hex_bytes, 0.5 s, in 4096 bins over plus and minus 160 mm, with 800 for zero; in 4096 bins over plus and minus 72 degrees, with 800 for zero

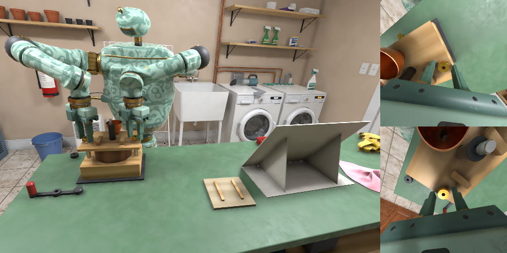R -364 337 647, 0 100 0, 87 0 -50, 40. L -191 335 679, 0 100 -1, 87 0 -49, 40. Base. Camera 493, 2 39 92, 100 -6 0

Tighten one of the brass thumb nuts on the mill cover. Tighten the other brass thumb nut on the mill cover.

8007FF813802800428FFF80080381980480C42AFFF800800800
